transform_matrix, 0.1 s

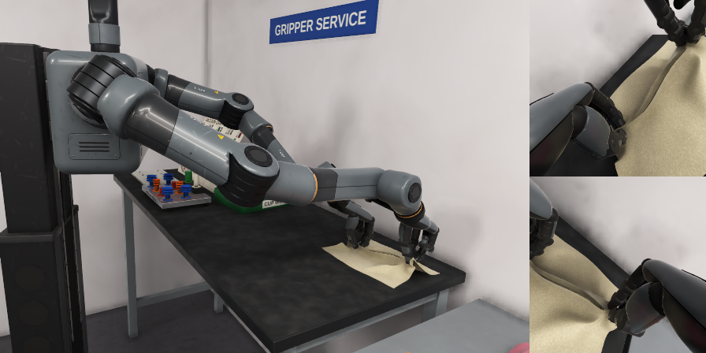R 761 -166 47, 1 3 -100, 91 42 2, 0, tips 16 36 122, 24 48 124, 6 48 121, -14 43 56. L 694 -8 14, 2 0 -100, -99 -13 -2, 0, tips 18 -39 120, 24 -55 122, 6 -52 121, -13 -40 61. Base. Camera 224 -979 452, 19 95 -24, 98 -19 4
right matrix: -0.420 0.907 0.012 0.761 0.907 0.420 0.027 -0.166 0.019 0.022 -1.000 0.047; gripper: 0.000; thumb: 0.016 0.036 0.122; index: 0.024 0.048 0.124; middle: 0.006 0.048 0.121; ring: -0.014 0.043 0.056
left matrix: 0.125 -0.992 0.016 0.694 -0.992 -0.125 -0.005 -0.008 0.007 -0.015 -1.000 0.014; gripper: 0.000; thumb: 0.018 -0.039 0.120; index: 0.024 -0.055 0.122; middle: 0.006 -0.052 0.121; ring: -0.013 -0.040 0.061
base: 0.000 0.000 0.000

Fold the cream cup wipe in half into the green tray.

right matrix: -0.420 0.907 0.011 0.761 0.907 0.420 0.027 -0.166 0.019 0.021 -1.000 0.046; thumb: 0.021 0.063 0.109; index: 0.023 0.030 0.116; middle: 0.006 0.040 0.116; ring: -0.013 0.043 0.056
left matrix: 0.125 -0.992 0.013 0.694 -0.992 -0.125 -0.004 -0.008 0.006 -0.012 -1.000 0.012; thumb: 0.020 -0.059 0.111; index: 0.023 -0.040 0.118; middle: 0.006 -0.040 0.117; ring: -0.013 -0.041 0.058
